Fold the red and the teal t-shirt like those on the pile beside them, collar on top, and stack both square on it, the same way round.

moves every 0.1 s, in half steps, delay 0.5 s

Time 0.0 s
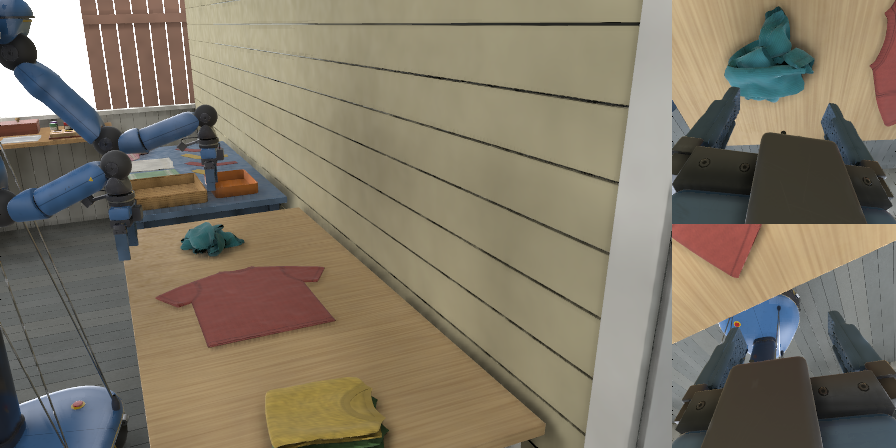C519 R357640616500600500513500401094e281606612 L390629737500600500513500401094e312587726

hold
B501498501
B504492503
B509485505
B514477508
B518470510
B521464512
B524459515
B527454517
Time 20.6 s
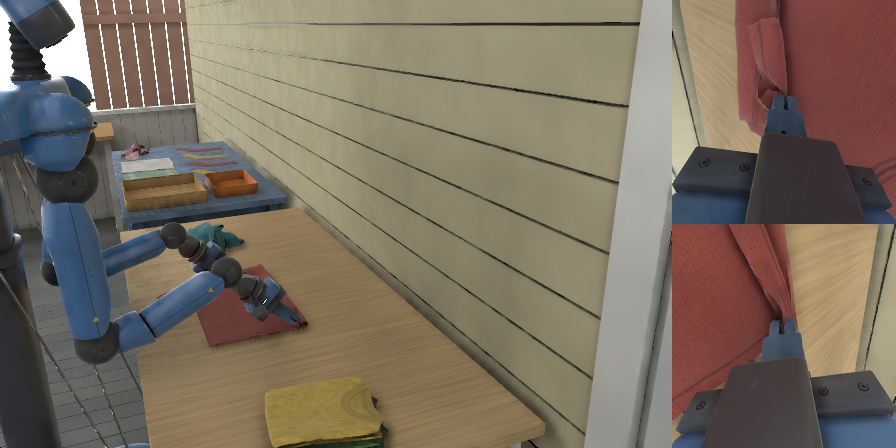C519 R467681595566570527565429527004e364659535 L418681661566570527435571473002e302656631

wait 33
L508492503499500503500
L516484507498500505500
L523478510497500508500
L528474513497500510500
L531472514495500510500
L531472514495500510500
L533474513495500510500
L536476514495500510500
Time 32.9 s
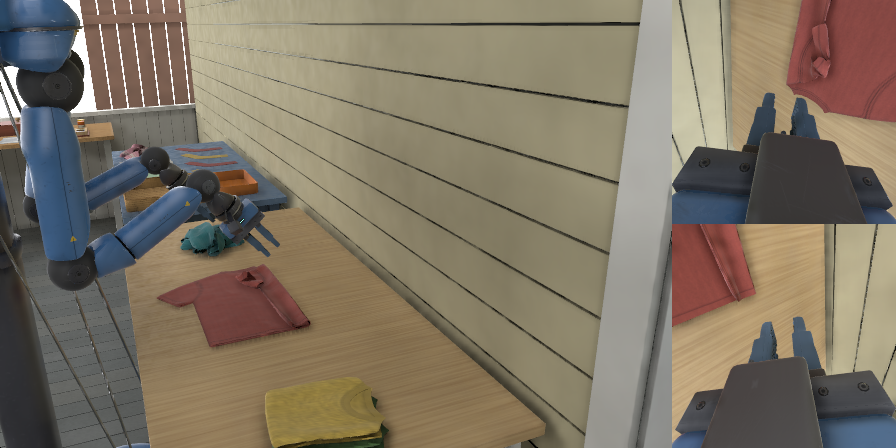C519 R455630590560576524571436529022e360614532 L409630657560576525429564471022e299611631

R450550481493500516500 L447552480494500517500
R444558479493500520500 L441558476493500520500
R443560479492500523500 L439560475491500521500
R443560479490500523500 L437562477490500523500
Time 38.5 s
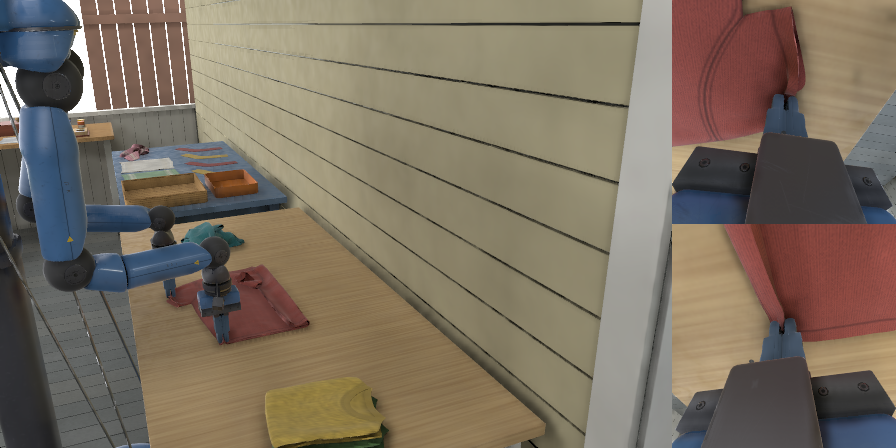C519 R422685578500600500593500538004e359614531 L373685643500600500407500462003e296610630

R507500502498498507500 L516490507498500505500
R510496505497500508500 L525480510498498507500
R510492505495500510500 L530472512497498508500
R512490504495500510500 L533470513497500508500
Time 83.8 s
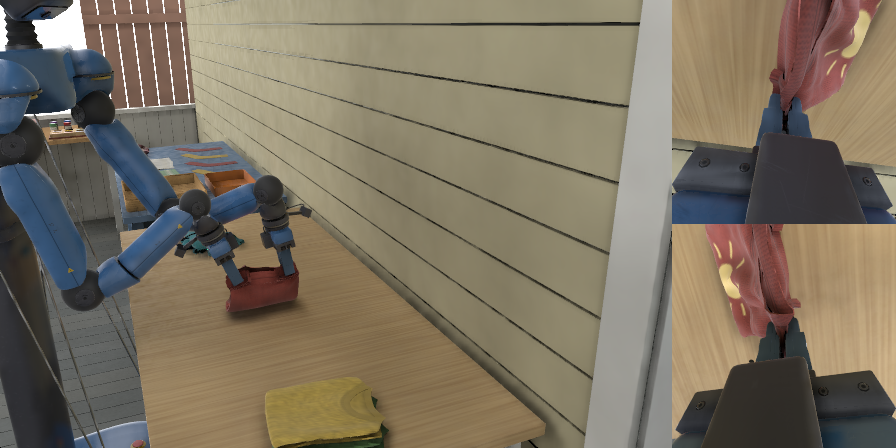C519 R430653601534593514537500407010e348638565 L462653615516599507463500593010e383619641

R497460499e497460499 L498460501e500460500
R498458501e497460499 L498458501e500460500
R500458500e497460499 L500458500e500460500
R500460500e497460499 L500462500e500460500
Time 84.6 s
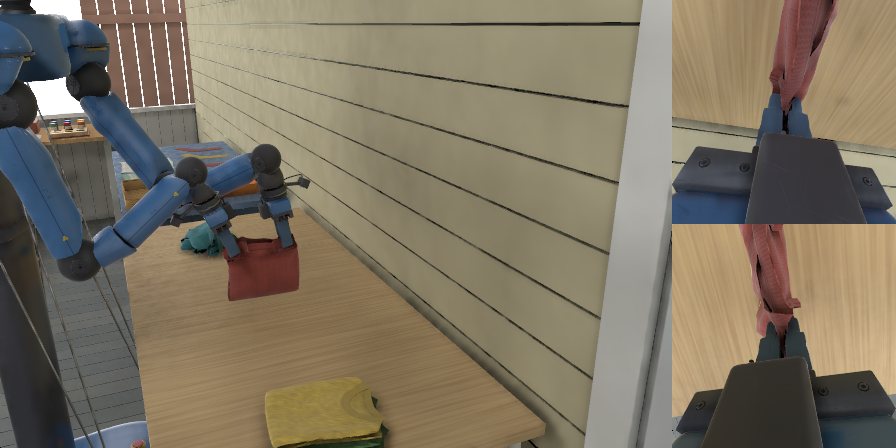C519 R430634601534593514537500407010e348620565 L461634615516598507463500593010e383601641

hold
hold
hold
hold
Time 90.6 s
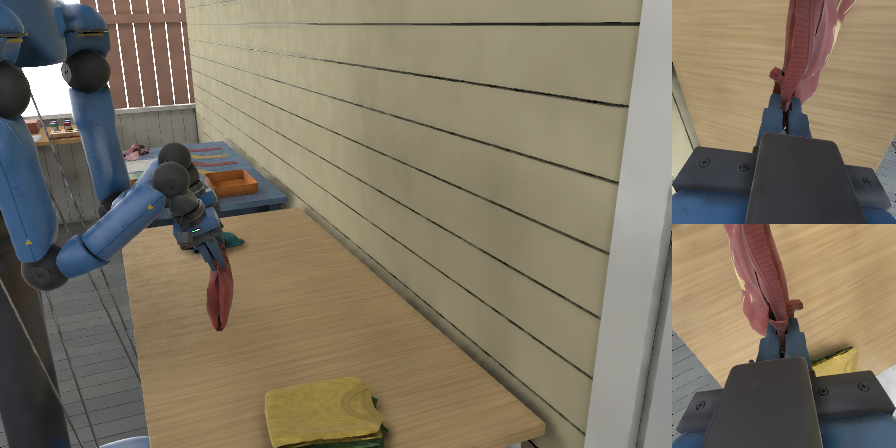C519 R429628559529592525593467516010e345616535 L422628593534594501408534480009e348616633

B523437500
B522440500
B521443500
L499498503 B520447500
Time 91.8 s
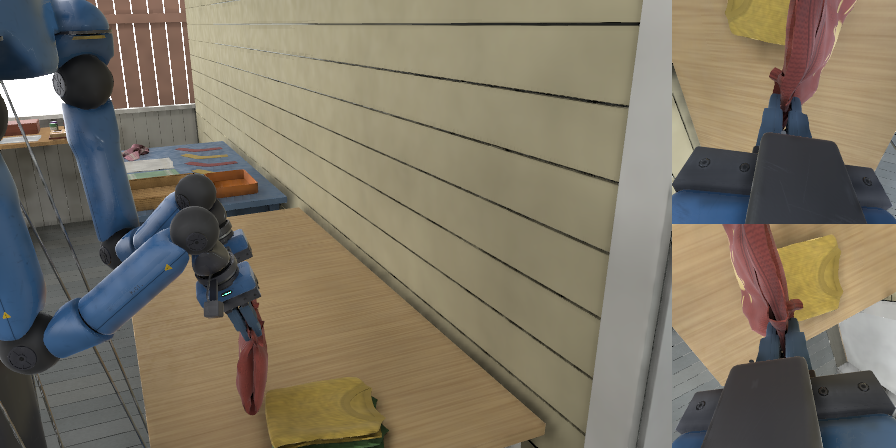C519 R459628480529592526593467516010e376616455 L452628514534594502408534480009e379616553

hold
hold
hold
hold
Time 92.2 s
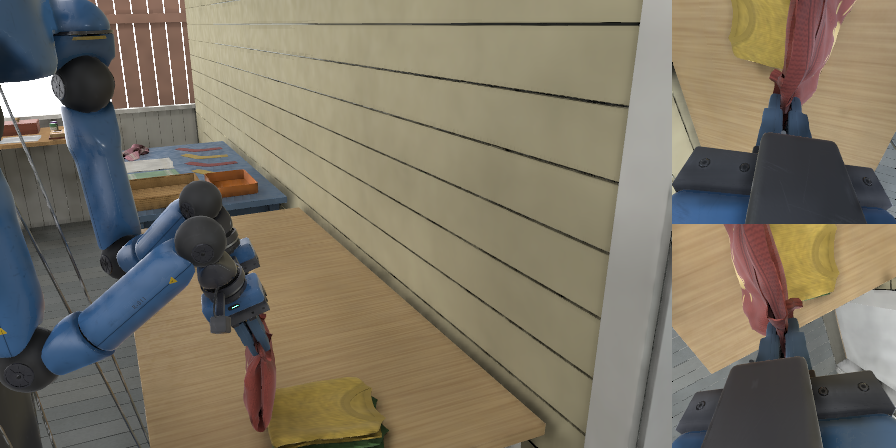C519 R462628472529592526593467516010e378616448 L456628506534594502408534480009e382616547

hold
hold
hold
hold
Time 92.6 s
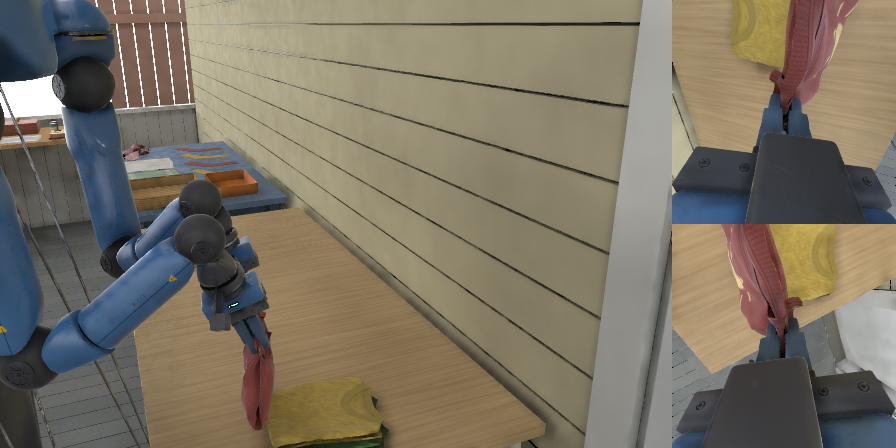C519 R462628474529592525593467516010e378616448 L455628507534594501408534480009e381616547

hold
hold
hold
hold
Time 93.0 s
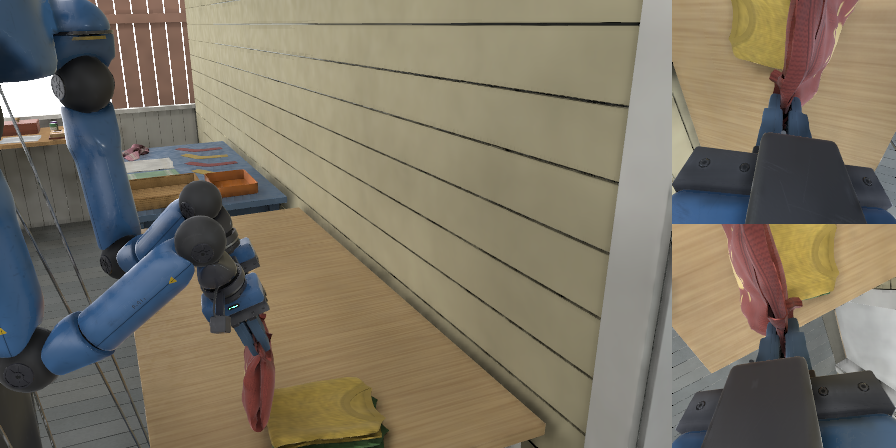C519 R462628472529592525593467516010e378616448 L455628506534594502408534480009e381616547

hold
hold
hold
hold
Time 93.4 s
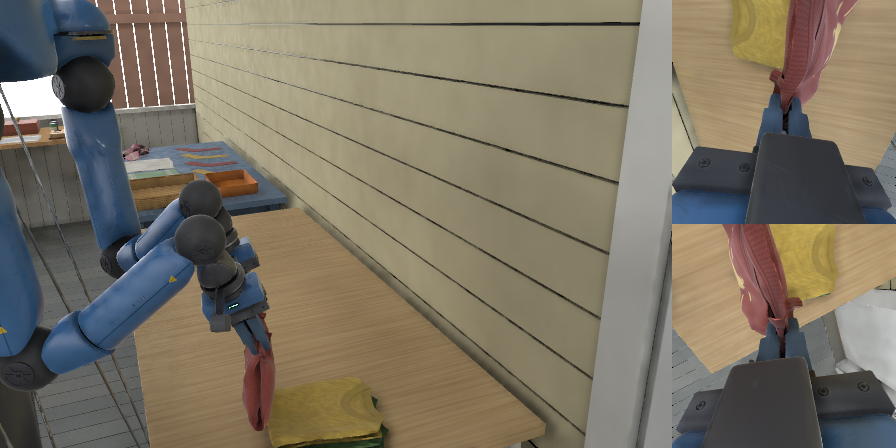C519 R462628473529592525593467516010e378616448 L455628507534594502408534480009e381616547

hold
hold
hold
hold
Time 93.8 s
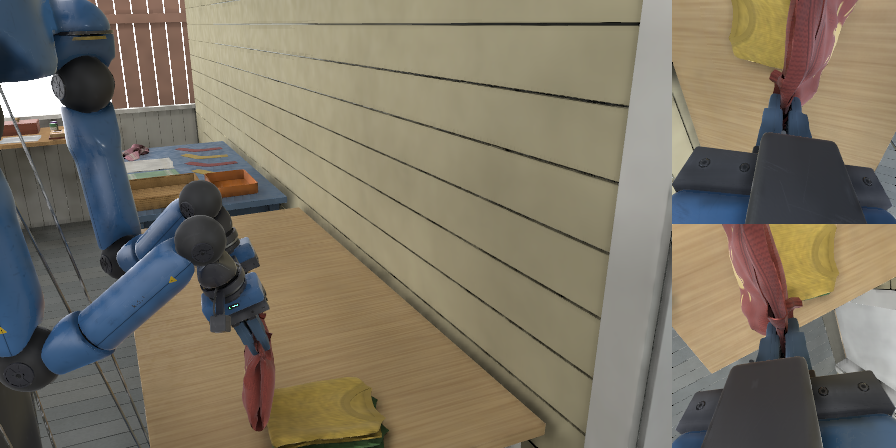C519 R462628473529592525593467516010e378616448 L455628507534594502408534480009e381616547

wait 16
R500508500497498503500 L499508503497498503500
R501520502496498506500 L499520503495498508500
R504530505493496509500 L501530502494498511500
R508536505492496512500 L505536502494498513500
R517534506494498513500 L515536505494498513500
R526530505495498510500 L524530506494500511500
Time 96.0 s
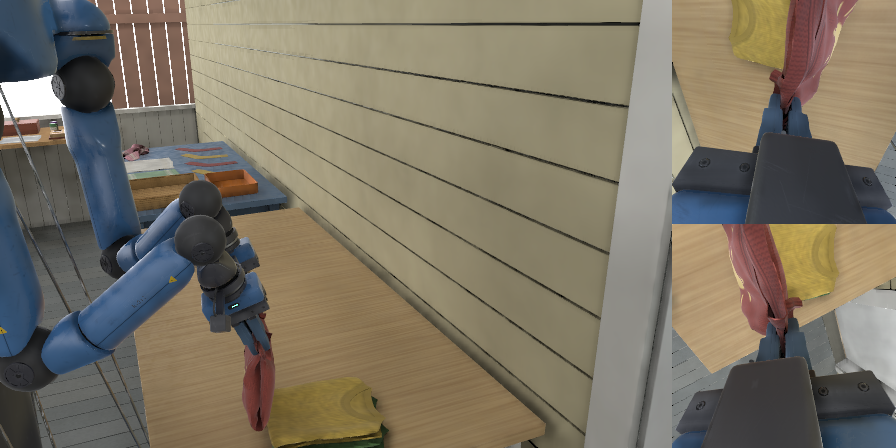C519 R462628473528593525593467516010e379616448 L455628507534594501408534480009e381616547

R530526505497498508500 L530524505495500508500
R531524507497498508500 L533522507497500508500
R531522507497498508500 L531522509497500508500
R533520507497500508500 L531522509496500506500
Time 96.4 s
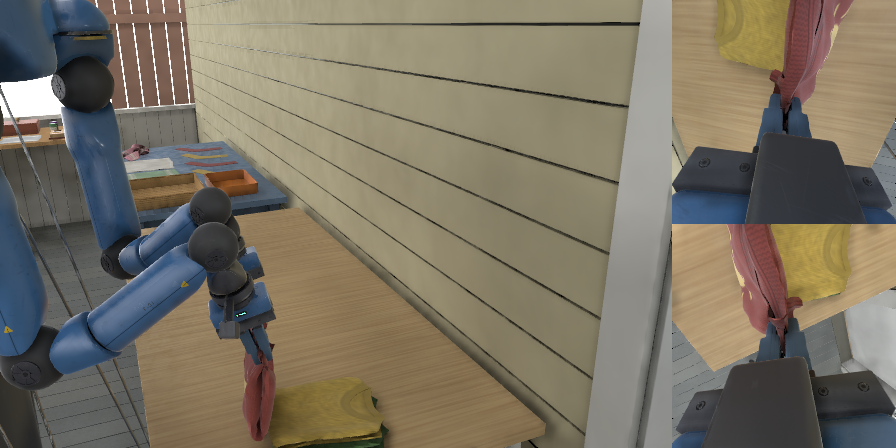C519 R464636474520596521595475519010e383616449 L456636507525597498406524478009e382615548

R531522507497500508500 L531524507497498508500
R530526505497498508500 L531524507497498508500
R530526505497498508500 L530526505497500508500
R530526505496500506500 L530526505497500508500
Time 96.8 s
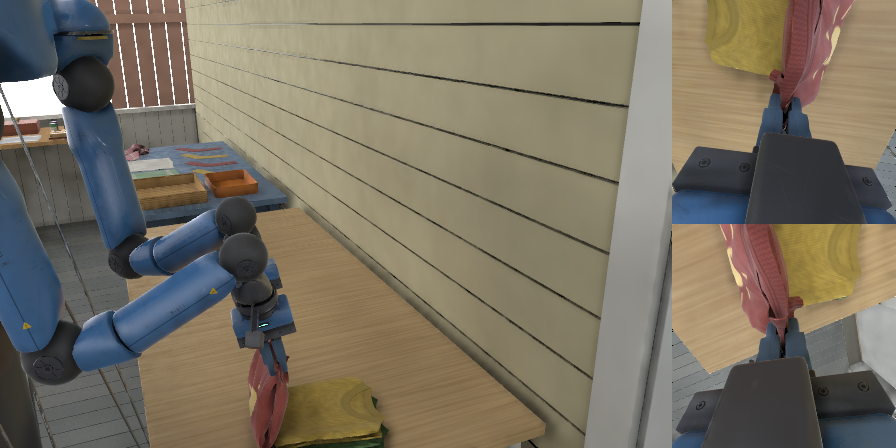C519 R470642475514597519596483521010e391614451 L463642509519598494404517478009e387615546

R529526508496500506492 L529526508497500508500
R529526508497500508500 L528526506497500508500
R528526506497498508500 L528526506497500508500
R528526506497498508500 L528526506497500508500
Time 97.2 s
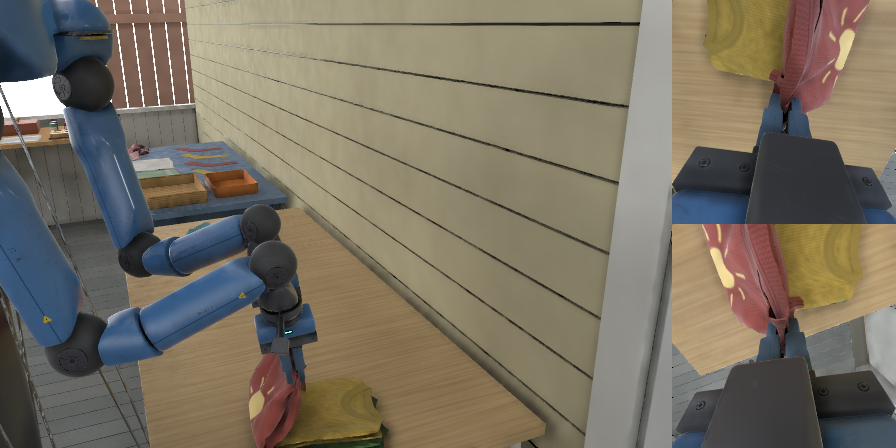C519 R478647477507598516597489521010e399612453 L470647510513599492403511477009e393613545

R528526506498500507500 L529526508498500507500
R528528506498500505500 L526528507498500505500
R527528504498500505500 L528528506498498505500
R527528504498498505500 L528528506498498505500
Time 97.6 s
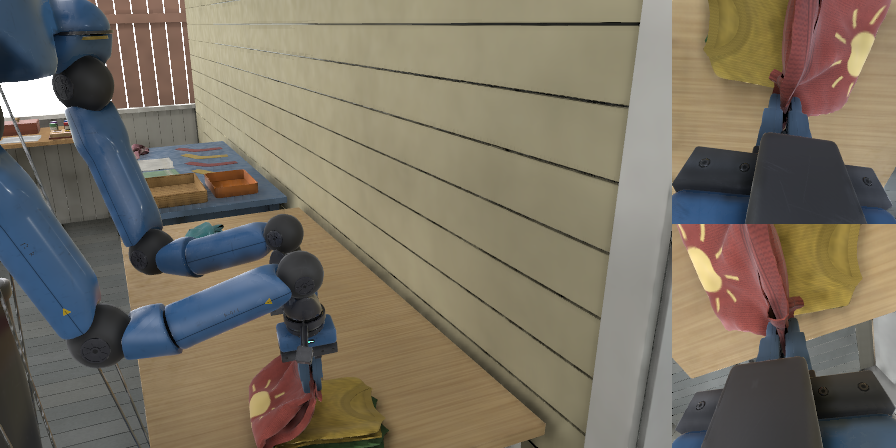C519 R484653478502599513598495522010e407609455 L477653512507599489403504478009e400611545

R528528506 L526528507498500505500
R526530507497500503500 L526528507
R526530507498500505500 L528528506497500503500
R526528505498500505500 L526528505498500505500
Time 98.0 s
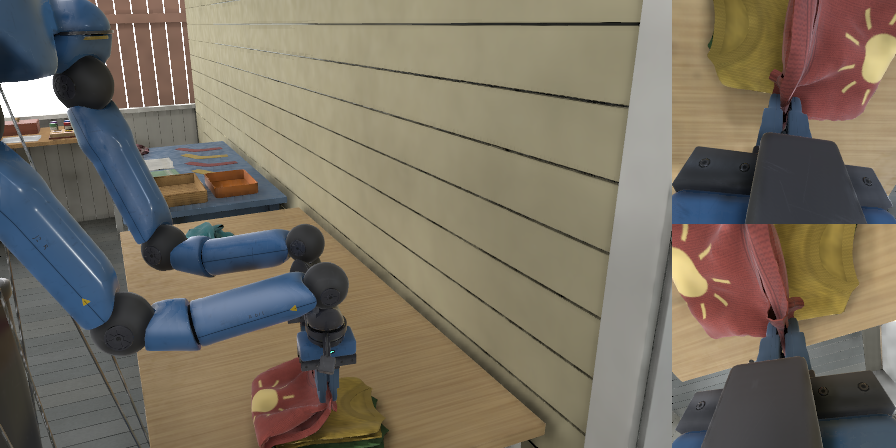C519 R491660480497599512598501522009e416605456 L483660513502599487402499478009e407608544

R523522504 L521524505
R514516503 L514516503499500503500
L505506502
R500502500 L501502502
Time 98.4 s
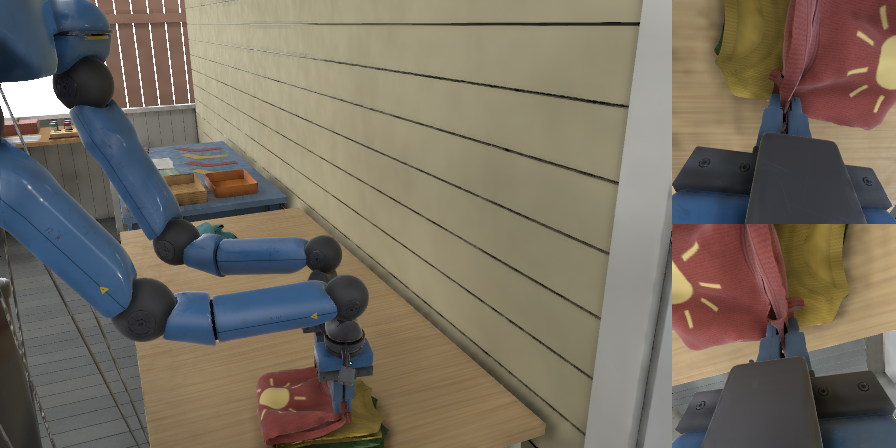C519 R497667481493599510597504522009e424599459 L489667515499599486402496478009e414605544

hold
hold
R502504499
hold
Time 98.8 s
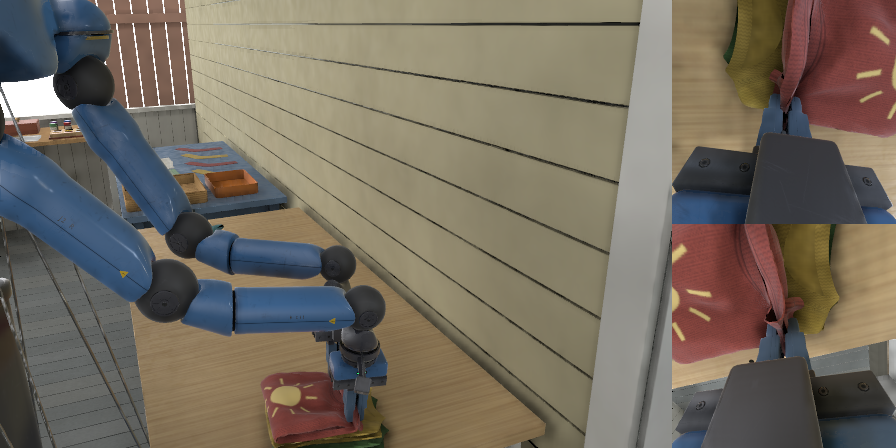C519 R501671482492599509597506522009e430594460 L494671516496599485403493479009e419602543

hold
R502502499499500503523 L500502500500500500522
R506502500501500502500 L506502500502500499500
R513502499501500497500 L513500499504500499500
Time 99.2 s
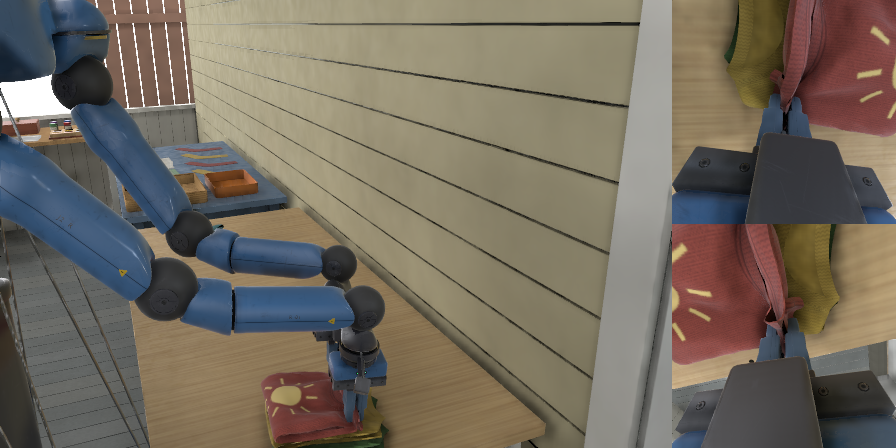C519 R501671482492599509597506522009e430594460 L493671516497599485403493479009e419602543

R520502501502500495500 L520500501504500494500
R527500502503500492500 L527502504505500490500
R530498505504500488500 L528500506506500487500
R528500506504502488500 L528498506506498487500
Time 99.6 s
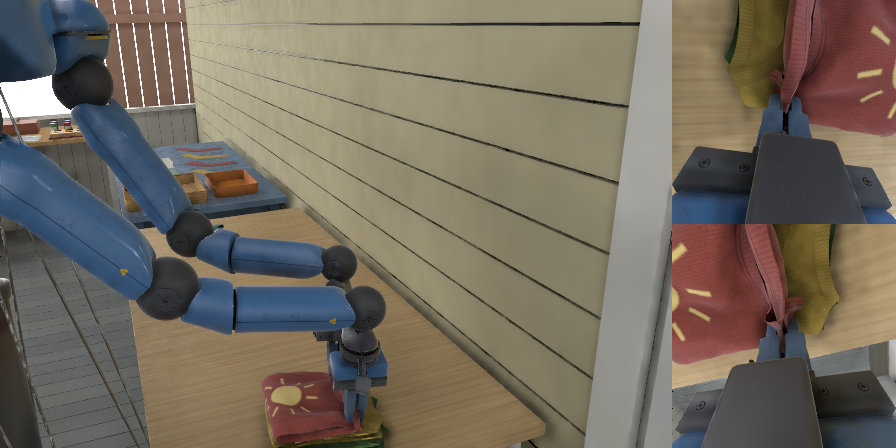C519 R501671482491599509597507522009e431593460 L494671516497599485403493479009e419602543

R526500507505502490500 L528500506504498488500
R528498506506500487500 L528500506505500490500
R531500507506500487500 L529500508506500489500
R531502507504502488500 L530500505506500487500
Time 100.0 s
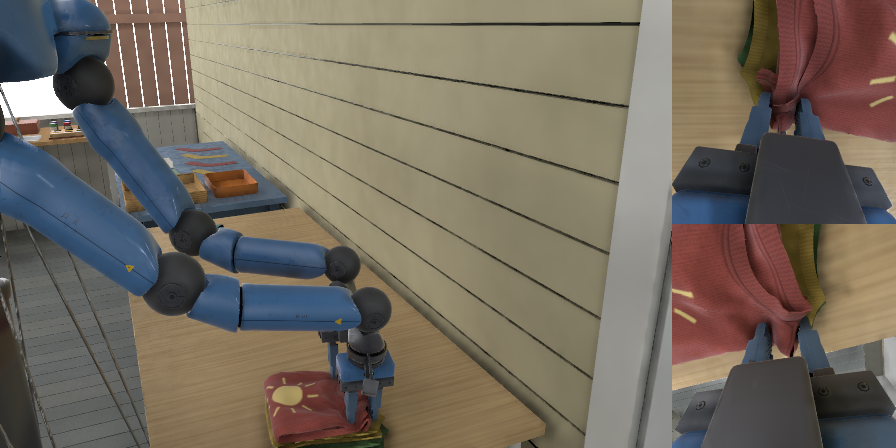C519 R506671482496599512598502522032e433591460 L499671516502599488402499479032e421601542

R531500507506502487500 L530500505504498488500
R528500506506500487500 L530498505504498488500
R528500506505500485500 L529500508507500484500
R528498506507500484500 L528500506507500484500
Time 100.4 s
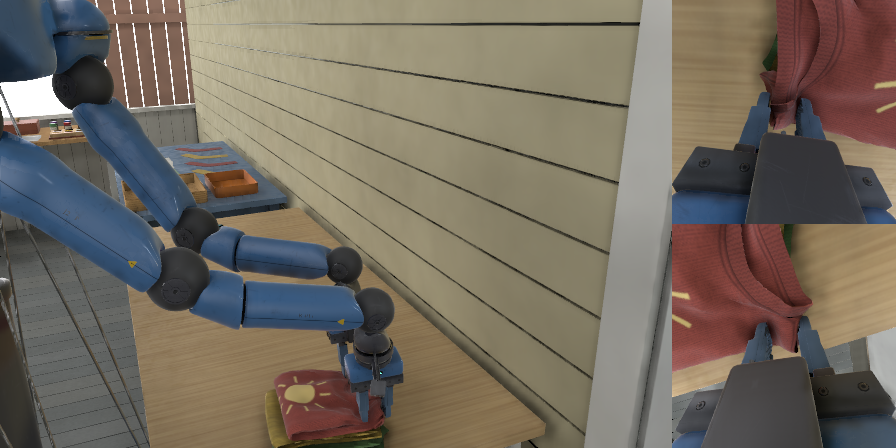C519 R512671484505599515597492521032e435590460 L505671518511599492403509478031e423599542

R524492506505500490500 L524492506505498490500
R519484505502502495500 L519484504
R514478503 L514478503501500497500
R507476502 L508476503
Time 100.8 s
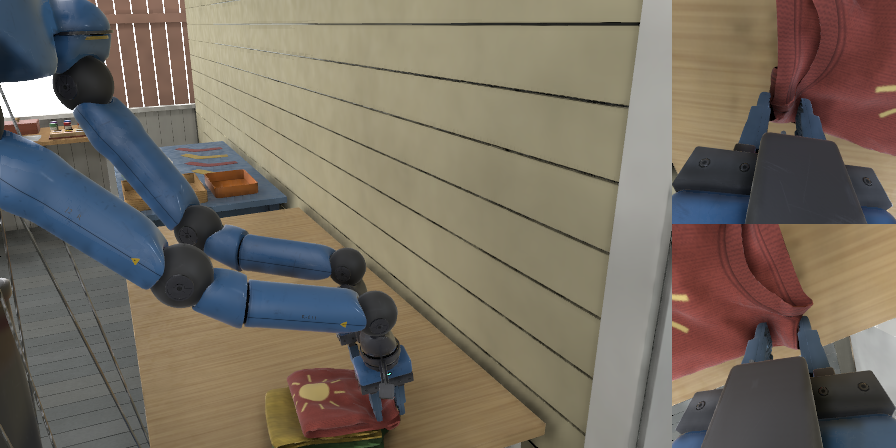C519 R519671485515597519596482520032e436588460 L512671519520598496404519478031e424598541

R503480501499500498500 L503480501499500498500
R500486500 L500484500
R500492500
R500496500
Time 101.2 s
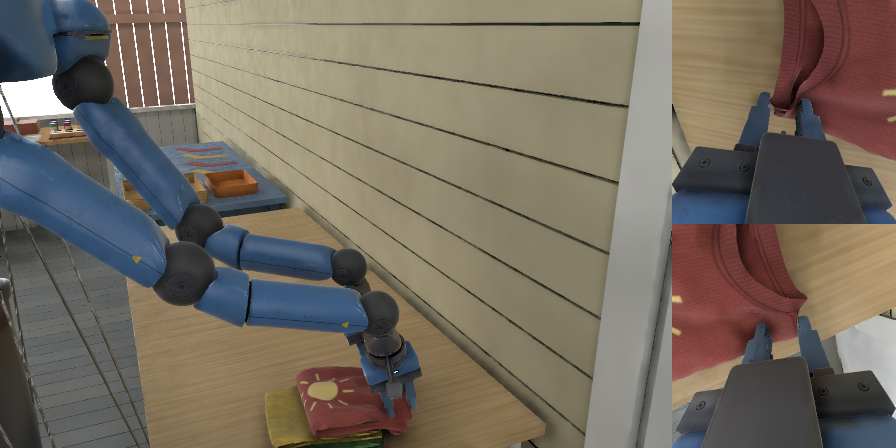C519 R524669487521595522595475519032e437587459 L517669520527596499406526478031e425597541

hold
hold
hold
hold
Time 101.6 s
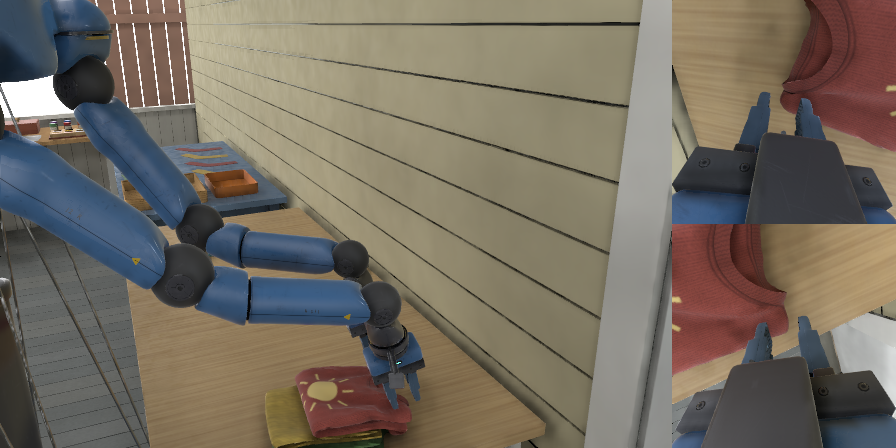C519 R525665487522595521595474519032e436589459 L517665521528596499406527478031e424598541

hold
hold
hold
hold
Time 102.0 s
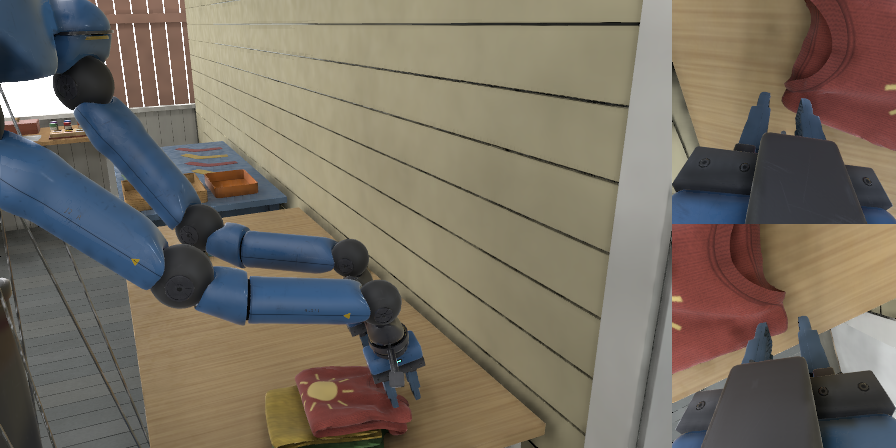C519 R525665487522595521595474519032e436589459 L517665521528596499406527478031e424598541

hold
R500498500 L499496498
R497486499 L497486499
R493474498 L493474498
R487462499501498502500 L487460499499500503500
R481452496 L481452496
R474450495499500503500 L474452495499500503500
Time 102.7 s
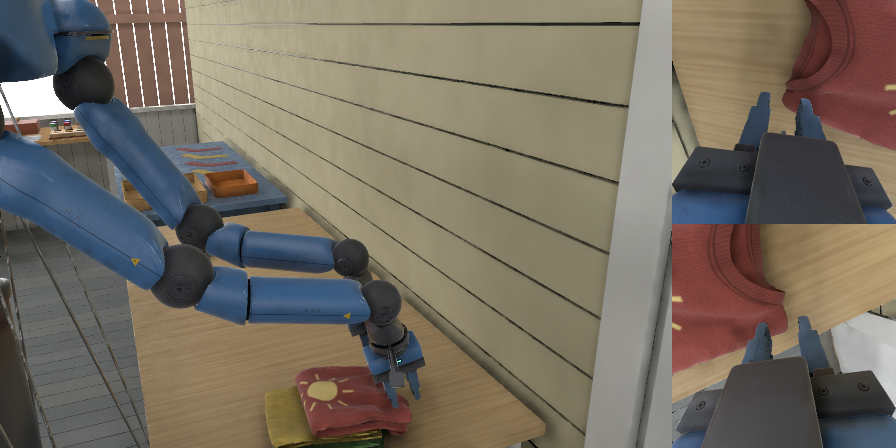C519 R525665487522595521595474519032e436589459 L517665520528596499406527478031e424598541

R467454493500500504500 L467454492497502503500
R460462492498500505500 L460462490498502505500
R453470490497500508500 L453470490498500507500
R449478490498498507500 L448478488497500510500
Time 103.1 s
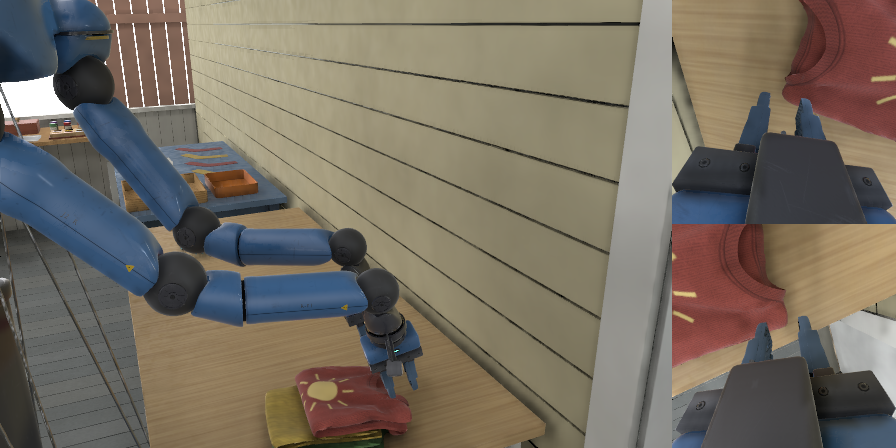C519 R523657486521595522595475519032e432593458 L515657520527596498406526478031e422600541

R448484488498498507500 L448482488497500508500
R455492490498500505500 L458490491498500505500
R469496493497500503500 L469496493
R484500498499500503500 L483500496
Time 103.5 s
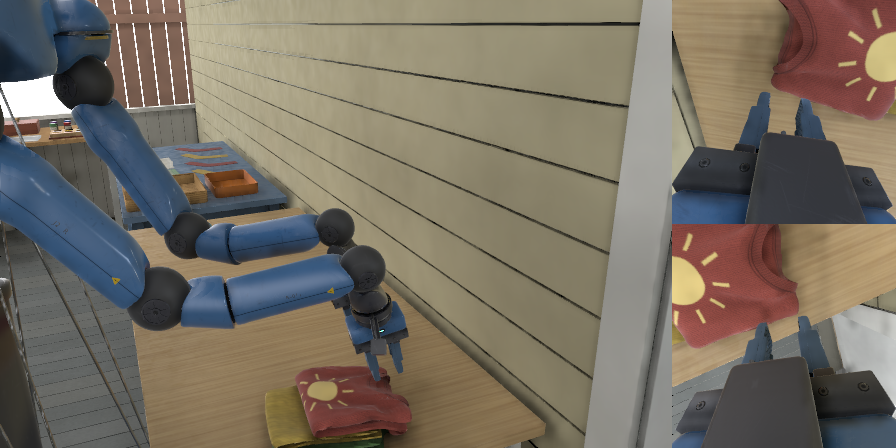C519 R514648484517596520596479520032e425598457 L506648518523597497405522478031e416603542

L496502500501500502500
hold
hold
R493504498499500498514 L491504499499500498514
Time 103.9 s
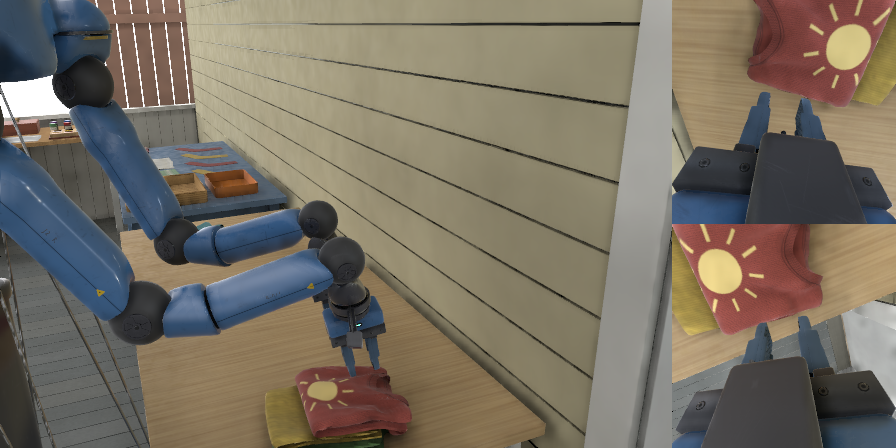C519 R504645482514597519596482520032e419603456 L497645516520598495404518478031e411606542

R483508496499500496500 L481508496500500496500
R472514494500500494500 L471514496502500495500
R467518492499500492500 L464520495502500493500
R464524490499502492500 L462522491501500491500
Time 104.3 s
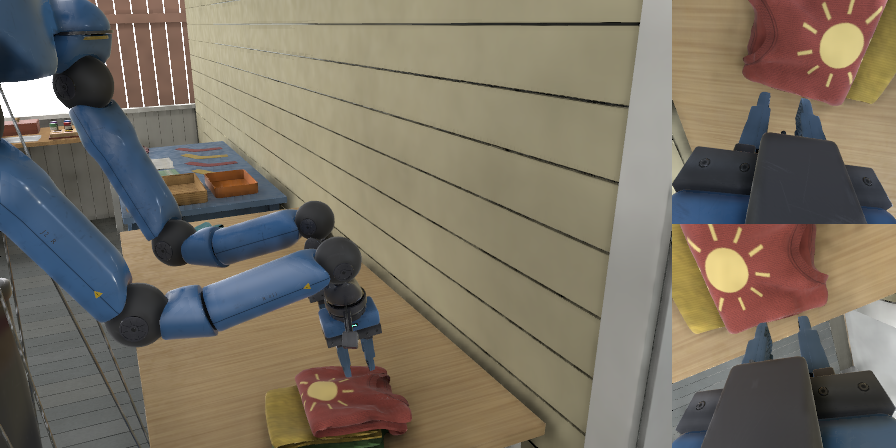C519 R504646482513597519596483520032e419603456 L496646516519598495404517478031e411606542

R467524492498502490500 L463524493503498492500
R467524492498500490500 L466524494503498492500
R469524493498500490500 L466524494503500490500
R472526494498502488500 L467528493504500488500
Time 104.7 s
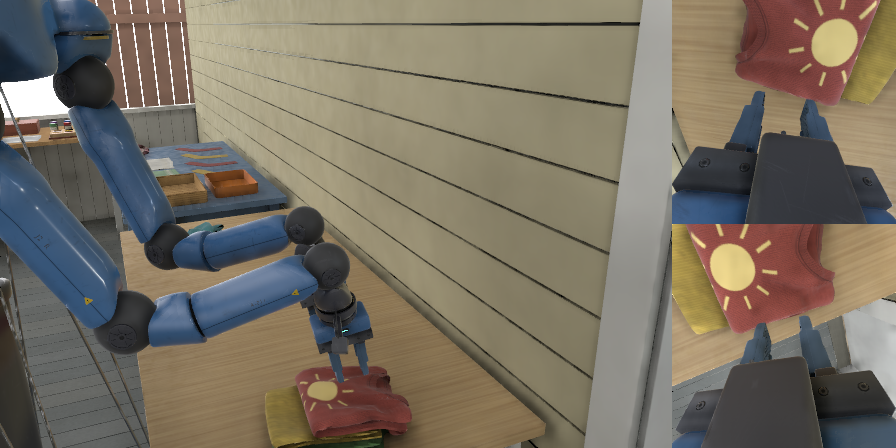C519 R498649481518597518596479520046e411607455 L490649515523597496405521478045e404610543

R472530494498502488500 L470530495504500488500
R479536495499502487500 L479534495503500490500
R490540497500502489500 L489540498503498490500
R497544499498500494500 L496546500
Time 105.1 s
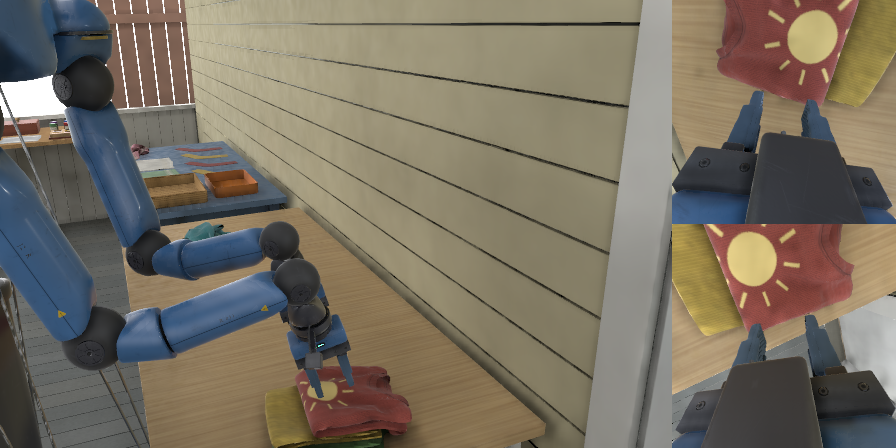C519 R491654479525595517594472520046e399612453 L482654513529596498407528478045e393613545

R500544500 L500544500
R500536500 L502536499
R500524500 L500526500
R497512499
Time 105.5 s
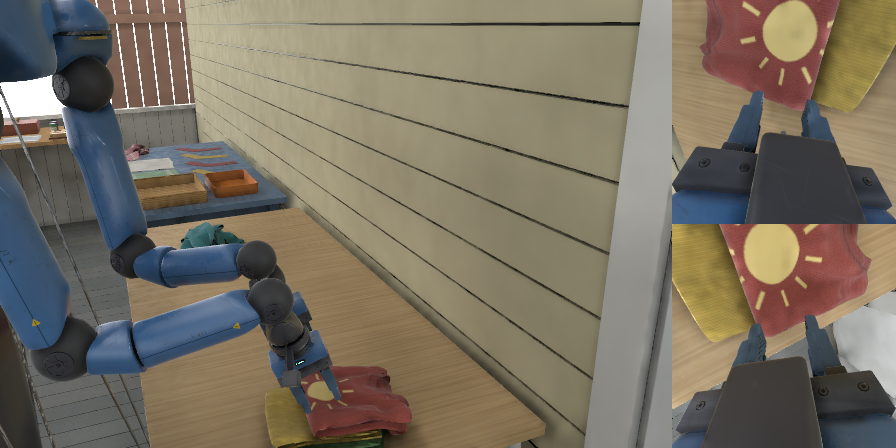C519 R487662478534593515591463519046e389615451 L477662512537593501410537478045e385615548

L498502501
hold
hold
hold
